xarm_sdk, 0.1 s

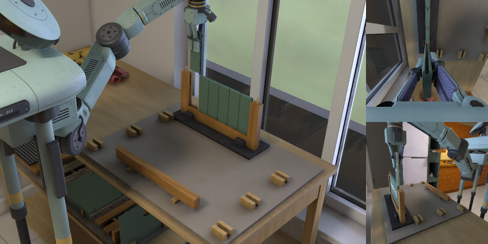R 831 28 325, 1 0 -100, -100 2 -1, 11. Base. Camera -414 -1135 1036, 61 60 -52, 71 -71 1
arm.set_servo_cartesian([831.0, 28.2, 325.5, -179.6, 0.1, -91.1])
arm.set_gripper_position(78)
base.move(0.0, 0.0, 0.0)

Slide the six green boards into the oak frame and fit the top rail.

arm.set_servo_cartesian([829.8, 27.9, 320.6, -180.3, 0.1, -90.6])
arm.set_gripper_position(0)
